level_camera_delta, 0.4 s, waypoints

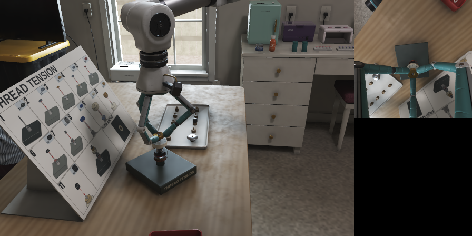R -56 412 678, 0 100 0, -99 0 -11, 19, tips 0 -16 167, 14 8 167, -14 8 167. Base. Camera 494, -1 45 89, 100 3 0

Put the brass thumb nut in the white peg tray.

R500473506500504500485t500504498i493497497m507497496 B500500500
